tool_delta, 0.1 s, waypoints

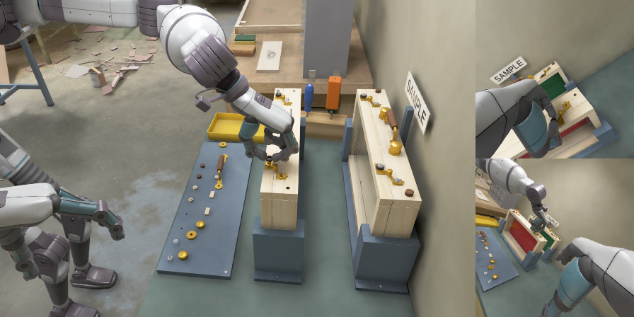R -281 436 360, 27 96 11, 90 -29 33, 119, tips 21 -14 152, 30 130 154, 6 130 155. L 39 523 659, 0 100 0, -99 0 15, 1, tips 24 -42 133, 27 -73 136, 9 -56 79. Base. Camera 783, -4 62 79, 100 6 0

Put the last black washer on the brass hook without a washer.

R500499501t500500500 L500500503499500501499t501496498i501505498m500499499 B500500500
